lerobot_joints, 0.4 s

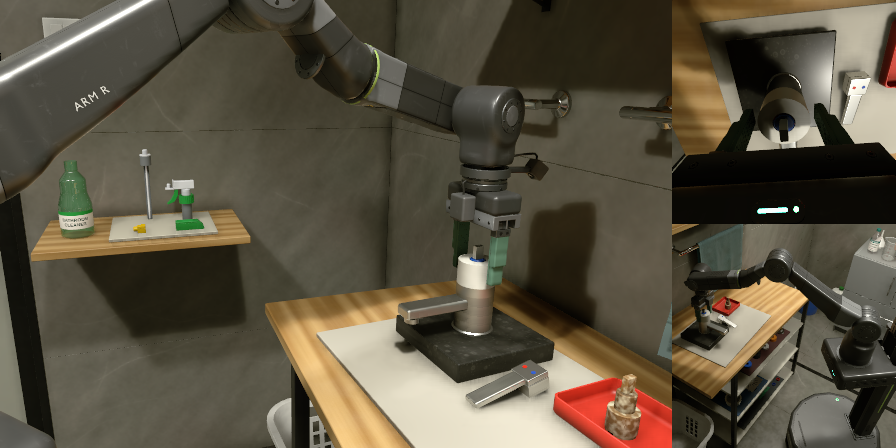R joints 21 70 35 0 75 16, 714 -321 136, 0 0 -100, -61 -79 -1, 71. Torso joints 488. Camera -60 -506 410, 85 46 -26, 48 -88 1
{"j1.pos": 21.1, "j2.pos": 70.1, "j3.pos": 34.6, "j4.pos": 0.3, "j5.pos": 74.9, "j6.pos": 16.4, "grip.pos": 65, "t1.pos": 488.3}

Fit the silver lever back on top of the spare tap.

{"j1.pos": 21.5, "j2.pos": 65.8, "j3.pos": 33.1, "j4.pos": 0.0, "j5.pos": 80.4, "j6.pos": 16.1, "grip.pos": 65, "t1.pos": 488.4}
